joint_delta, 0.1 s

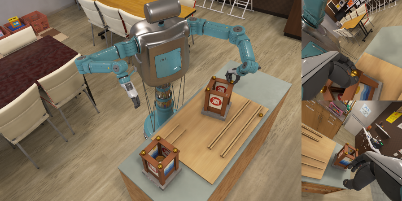R joints 111 89 -91 131 75 -74 45, 400 -360 1155, 0 0 -100, 100 0 0, 35, tips 15 22 124, 24 72 125, 7 71 125. L joints 96 38 -100 68 117 -112 -140, 452 295 1053, 0 0 -100, 99 13 0, 17, tips 14 -31 123, 24 -64 125, 6 -64 125. Torso joints 381. Base. Camera 1278 -567 2101, -65 22 -73, 42 90 -10

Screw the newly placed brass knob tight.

R500500500501500500501501t500500500i500500500m500500500 L495514510496520518560485t500498500i500500499m500501499 B500500500
